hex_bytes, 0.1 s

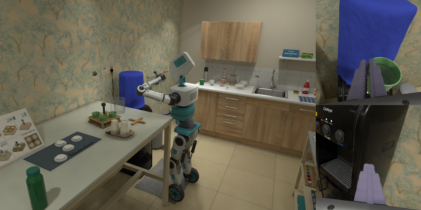R 67 1143 2756, -95 27 -13, -13 0 99, 0. L -107 641 2459, -63 44 64, 56 -30 77, 7. Base. Camera 1920, 1 34 94, 100 -2 0

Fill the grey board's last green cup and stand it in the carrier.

800800800800800800FF58956C57918548217D6FF7800800800
